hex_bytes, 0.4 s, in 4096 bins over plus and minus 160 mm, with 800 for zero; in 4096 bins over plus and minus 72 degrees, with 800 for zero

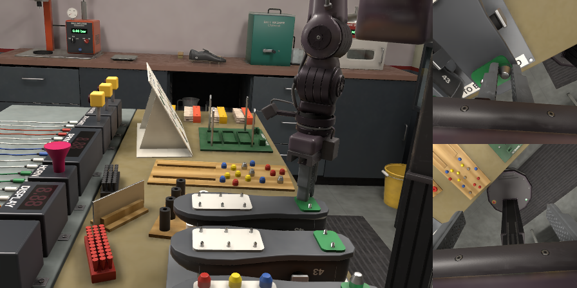R 226 -103 1371, 0 100 0, 58 0 81, 110. L 186 334 738, 0 100 0, 55 0 84, 17. Base. Camera 487, 2 32 95, 100 -5 0

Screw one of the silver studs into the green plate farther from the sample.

8007FE8008008008000008048047FA802802707FFF800800800
